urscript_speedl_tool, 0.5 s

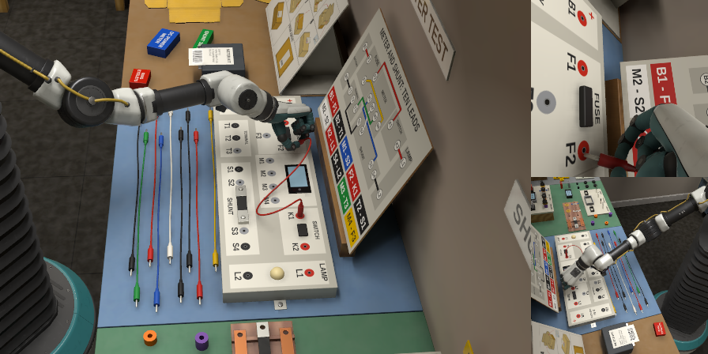R 121 1074 1218, 46 84 -29, 62 -6 78, 1, tips 17 35 106, 20 55 108, 6 45 62, -11 43 55, -22 42 50. Base. Camera 1131, 2 69 72, 100 -3 0

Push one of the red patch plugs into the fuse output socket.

speedl(in_tool([0.013, -0.001, -0.007, -0.02, -0.06, -0.01]), a=5)
rq_move(255)
set_thumb([0.003, 0.006, -0.002])
set_index([0.001, -0.003, -0.003])
set_middle([0.000, 0.000, 0.002])
set_ring([0.000, 0.000, 0.000])
set_little([0.000, 0.000, 0.000])
set_base([0.000, 0.000, 0.000])
